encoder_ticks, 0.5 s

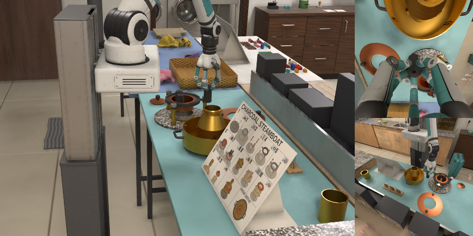R joints -51 43 104 -1 33 -84, 388 407 209, 0 -1 -100, -72 69 -1, 27, tips 0 -21 146, 21 -7 147, 14 18 147, -12 17 147, -19 -6 146. Torso joints 860. Base. Camera 136 -1436 847, 6 92 -39, 100 -6 2
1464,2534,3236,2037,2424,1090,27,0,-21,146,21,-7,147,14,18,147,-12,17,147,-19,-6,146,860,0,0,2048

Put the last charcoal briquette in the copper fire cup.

1329,2635,3080,2046,2478,1080,13,0,-13,142,8,-1,140,5,7,140,-3,7,141,-8,-1,140,860,0,0,2048
